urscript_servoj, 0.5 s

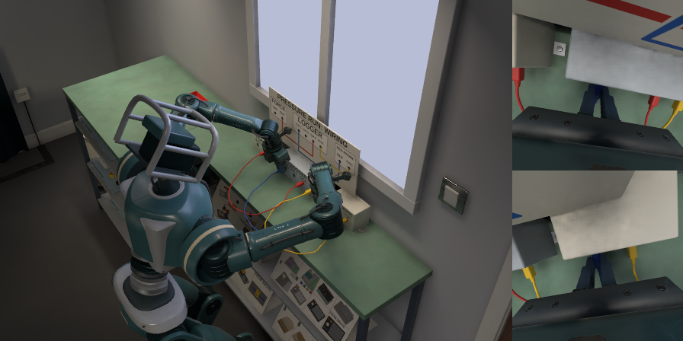R joints 98 21 -109 81 -92 69 -120, 568 -91 44, 24 0 -97, 1 -100 1, 12. L joints 101 37 -113 86 -91 65 -130, 569 199 44, 25 -1 -97, -1 -100 1, 12. Torso joints 322. Base. Camera -382 -1109 1371, 42 65 -64, 83 -56 -3
servoj([1.7189, 0.3696, -1.9016, 1.4071, -1.6047, 1.2013, -2.0966]) # right
rq_move(228) # right
servoj([1.7612, 0.6388, -1.9643, 1.5067, -1.5839, 1.1351, -2.2682]) # left
rq_move(228) # left
set_torso([0.322])
set_base([0.000, 0.000, 0.0000])

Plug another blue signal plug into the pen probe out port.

servoj([1.7060, 0.3475, -1.8960, 1.3431, -1.6043, 1.1918, -2.1339]) # right
rq_move(255) # right
servoj([1.7457, 0.6135, -1.9551, 1.4439, -1.5792, 1.1259, -2.3008]) # left
rq_move(255) # left
set_base([0.000, 0.000, -0.0002])
